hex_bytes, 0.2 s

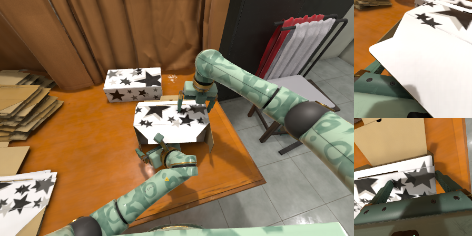R 69 484 415, -12 99 0, 99 12 5, 110. L -99 563 296, -57 53 63, 79 15 59, 110. Base. Head -3 53. Camera 644, 0 80 61, 100 0 0

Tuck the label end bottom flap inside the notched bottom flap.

8008008008008008000007D791777C73082B896000800800800800800
